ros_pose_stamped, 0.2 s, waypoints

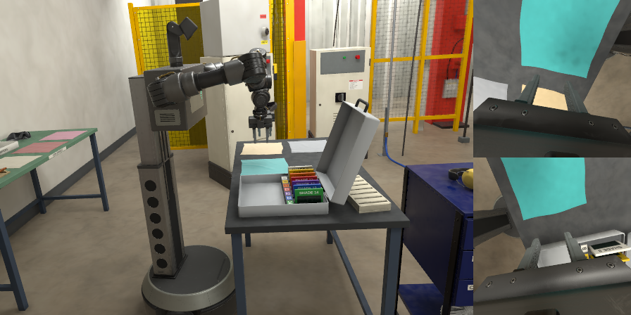R 434 15 193, -1 10 -100, 99 12 0, 48. L 425 269 159, 0 0 -100, -99 -12 0, 49. Base. Camera 644 -1669 662, -19 93 -31, 98 18 -6
right_pose: {position: {x: 0.4338, y: 0.0150, z: 0.1929}, orientation: {x: -0.663, y: -0.747, z: -0.032, w: 0.037}}
right_gripper: {position: 0.0476}
left_pose: {position: {x: 0.4246, y: 0.2693, z: 0.1587}, orientation: {x: 0.750, y: -0.662, z: -0.001, w: 0.001}}
left_gripper: {position: 0.0486}
base: {forward: 0.0000, left: 0.0000, turn_left: 0.000}

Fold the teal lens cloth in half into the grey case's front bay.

right_pose: {position: {x: 0.4360, y: 0.0456, z: 0.1518}, orientation: {x: -0.657, y: -0.753, z: -0.018, w: 0.017}}
left_pose: {position: {x: 0.4139, y: 0.2745, z: 0.1345}, orientation: {x: 0.741, y: -0.671, z: -0.001, w: 0.000}}
